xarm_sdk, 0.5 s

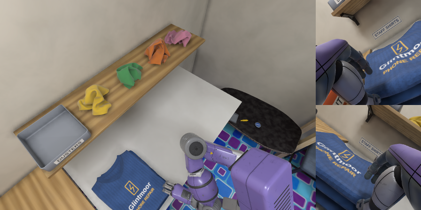R 432 -16 869, 52 -9 -85, 84 -14 53, 41, tips 15 19 124, 21 74 125, 4 75 125, -13 75 122. L 507 156 870, 50 -17 -85, -81 27 -52, 40, tips 15 -19 124, 21 -74 125, 4 -75 125, -13 -75 122. Base. Camera 457 99 1826, 16 -53 -83, -96 -29 0
right.set_servo_cartesian([431.6, -16.4, 868.8, 148.2, -0.1, 80.5])
right.set_gripper_position(359)
right.move_thumb(14.8, 19.0, 124.3)
right.move_index(21.0, 74.4, 125.1)
right.move_middle(3.7, 74.6, 125.1)
right.move_ring(-12.8, 74.9, 121.5)
left.set_servo_cartesian([506.8, 156.4, 869.9, -148.4, 0.0, -108.7])
left.set_gripper_position(358)
left.move_thumb(15.1, -19.2, 124.5)
left.move_index(21.0, -74.4, 125.3)
left.move_middle(4.1, -74.8, 125.2)
left.move_ring(-12.6, -75.0, 121.8)
base.move(0.0, 0.0, 0.0)

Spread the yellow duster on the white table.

right.set_servo_cartesian([432.8, -22.8, 882.6, 149.5, 0.0, 82.6])
right.set_gripper_position(357)
right.move_thumb(14.7, 19.2, 124.3)
right.move_index(21.1, 74.8, 125.1)
left.set_servo_cartesian([506.3, 152.7, 888.9, -149.9, -0.3, -107.4])
left.set_gripper_position(357)
left.move_thumb(14.8, -18.5, 124.2)
left.move_index(20.8, -75.0, 125.3)
left.move_middle(3.7, -75.2, 124.9)
left.move_ring(-12.5, -75.1, 121.7)
